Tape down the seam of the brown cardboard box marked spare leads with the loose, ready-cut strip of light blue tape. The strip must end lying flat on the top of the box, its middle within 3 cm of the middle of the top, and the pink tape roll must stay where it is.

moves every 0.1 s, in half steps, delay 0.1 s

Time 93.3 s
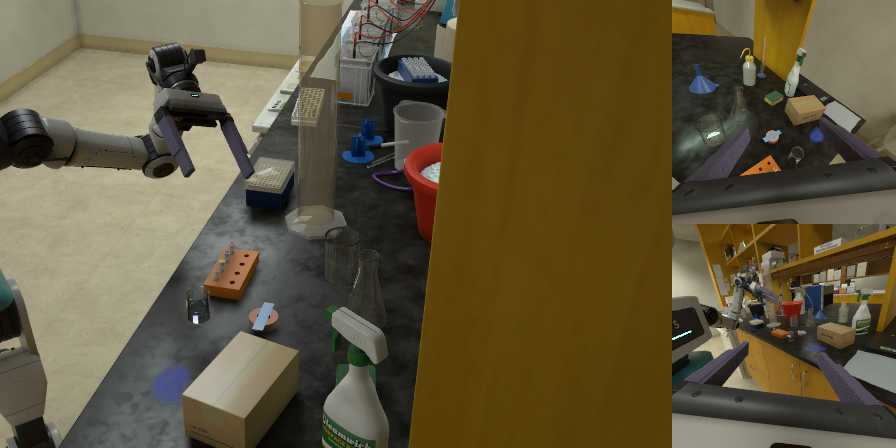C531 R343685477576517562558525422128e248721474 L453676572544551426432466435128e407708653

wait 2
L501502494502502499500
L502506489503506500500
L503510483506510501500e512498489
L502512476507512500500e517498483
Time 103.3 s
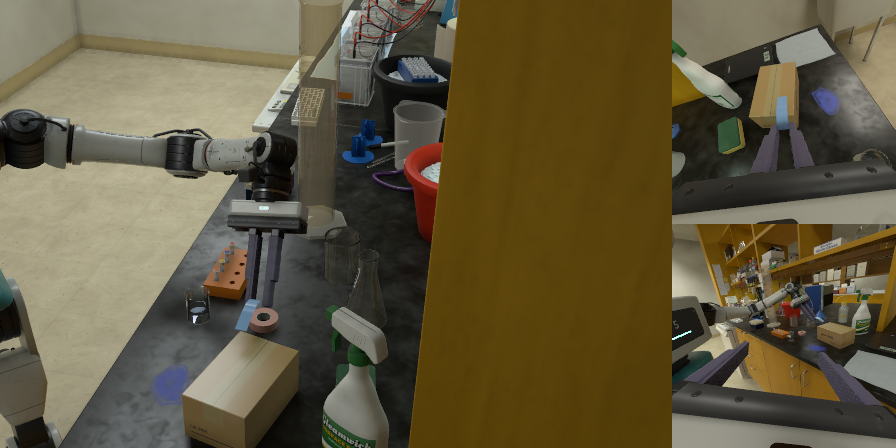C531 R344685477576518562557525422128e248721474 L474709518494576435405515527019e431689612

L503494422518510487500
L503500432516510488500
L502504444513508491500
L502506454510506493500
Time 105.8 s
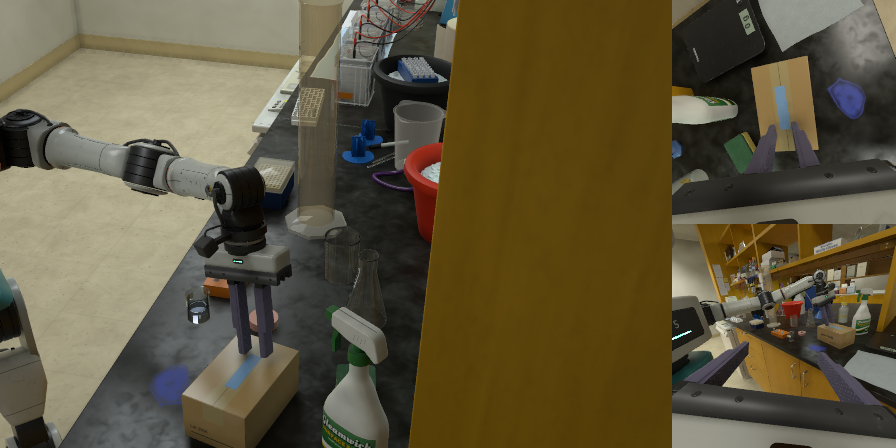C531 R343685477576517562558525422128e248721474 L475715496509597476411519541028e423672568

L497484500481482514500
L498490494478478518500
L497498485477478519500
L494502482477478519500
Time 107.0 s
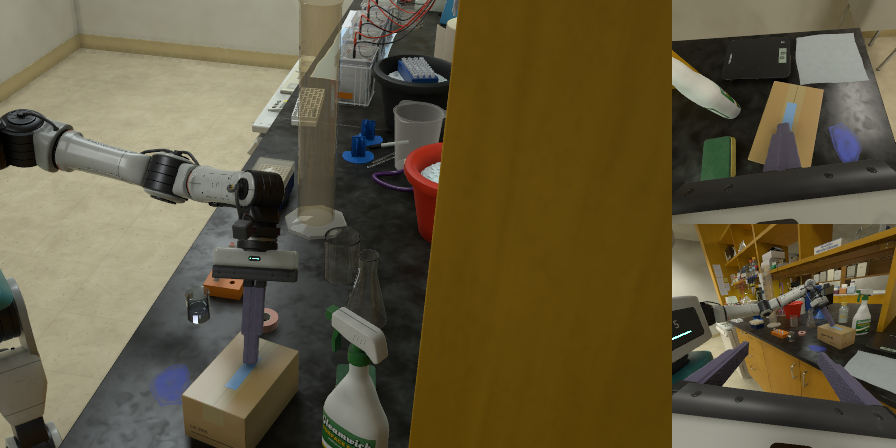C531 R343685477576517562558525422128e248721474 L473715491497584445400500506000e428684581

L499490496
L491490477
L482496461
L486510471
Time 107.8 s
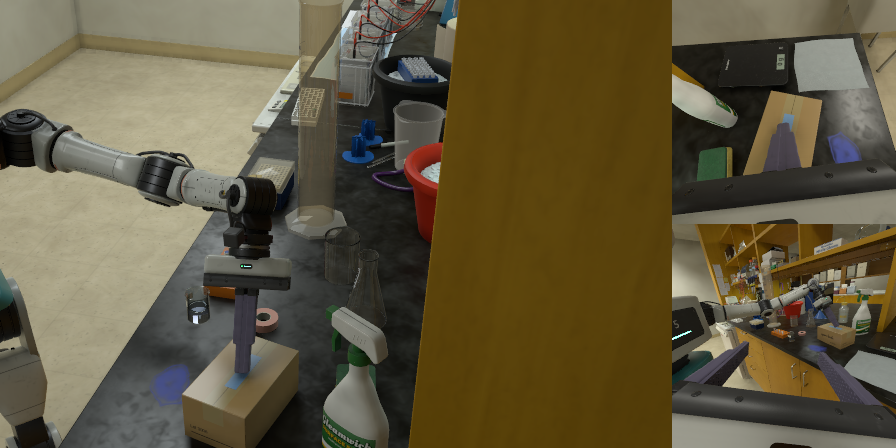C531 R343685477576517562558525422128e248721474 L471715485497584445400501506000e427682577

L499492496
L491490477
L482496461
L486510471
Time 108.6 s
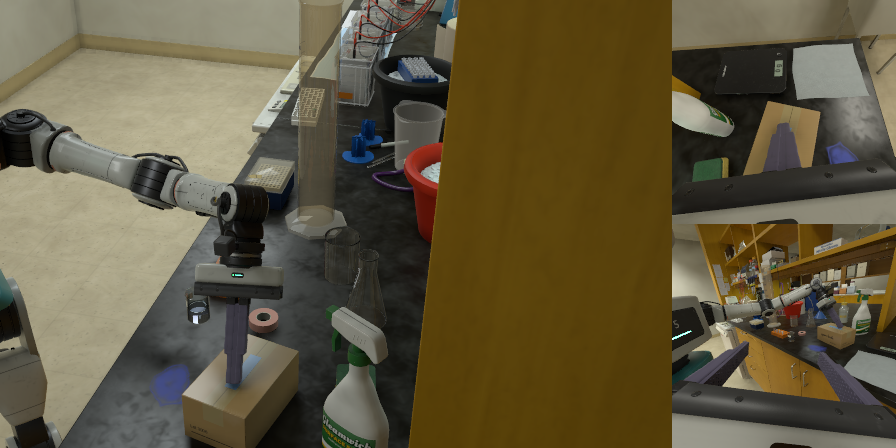C531 R343685477576517562558525422128e248721474 L468715479497584445400501506000e425682572

hold
L500490500
L498468501500500500540
L496448508499500498540
L490440520499500498540
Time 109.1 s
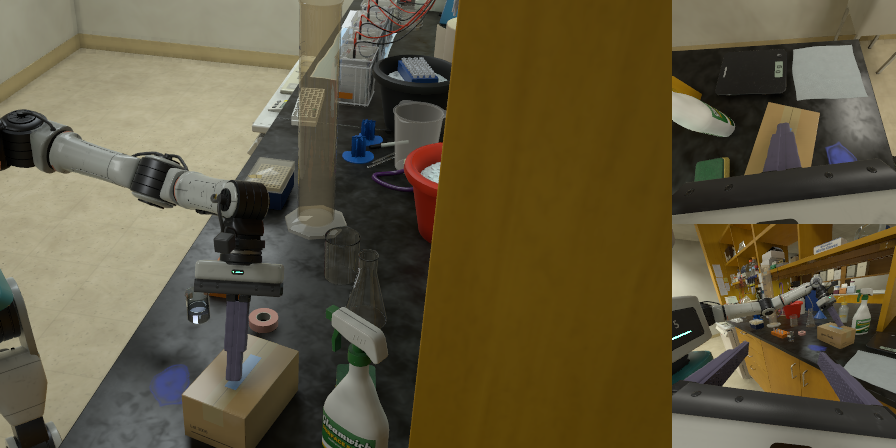C531 R344686477576517562558525422128e248721474 L468713479497584446400501506000e425680572

L484438529500500500540
L481438536500500500540
L478442541500500500540
L474450543e512498531
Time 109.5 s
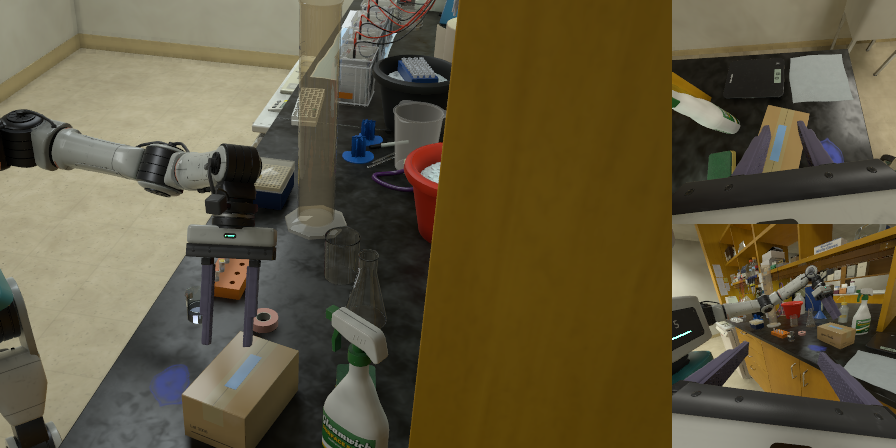C531 R343685477576517562558525422128e248721474 L465699485498584445400502506059e427676577

L478460541e509504526
L482470533e506498523
L490482520
hold
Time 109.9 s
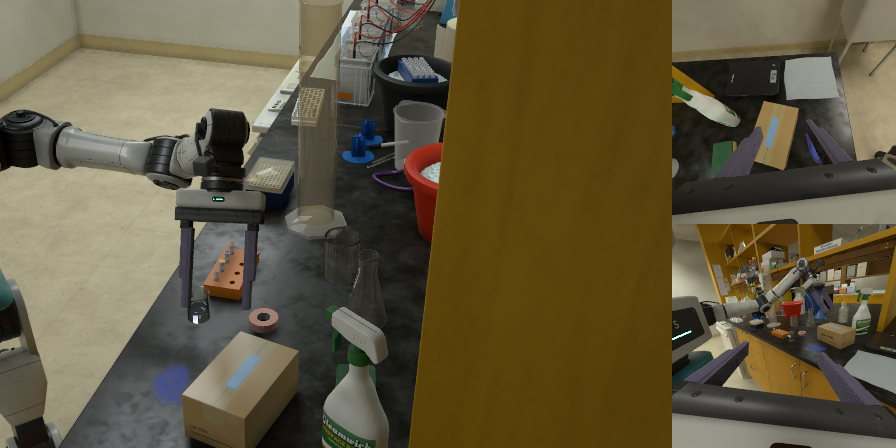C531 R343686477576517562558525422128e248721474 L460690494498584445400502505080e430677584

hold
hold
hold
hold
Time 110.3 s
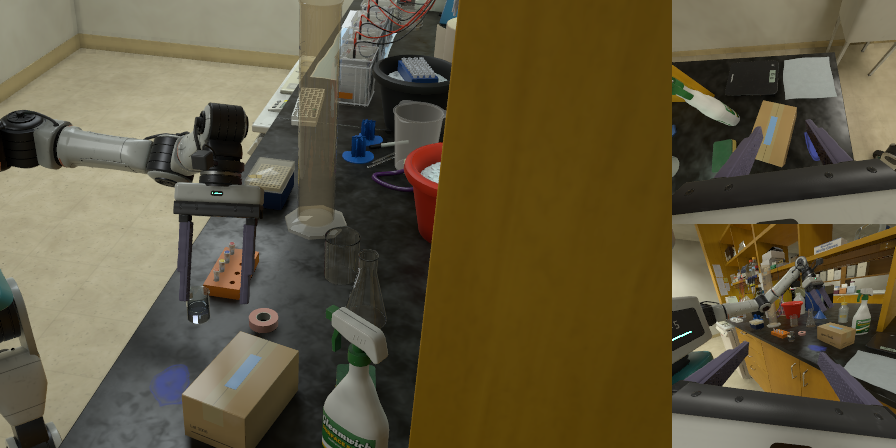C531 R344685477576517562558525422128e248721474 L460689495498584445400501506080e430676585

hold
hold
hold
hold
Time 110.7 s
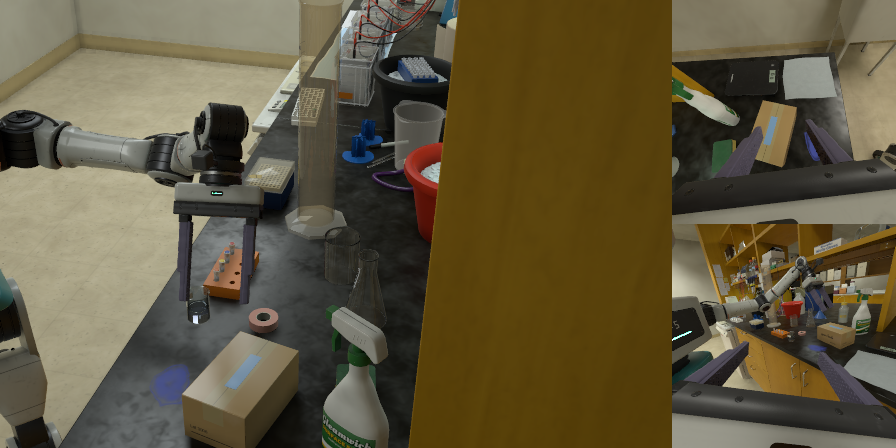C531 R343685477576517562558525422128e248721474 L460689495498584445400501506080e430676584

hold
hold
hold
hold
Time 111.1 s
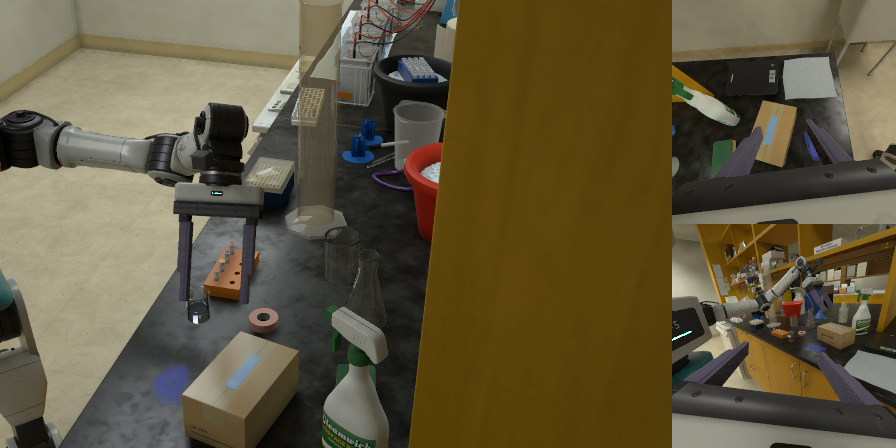C531 R343685477576517562558525422128e248721474 L460689495498584445400501506080e430676584

done
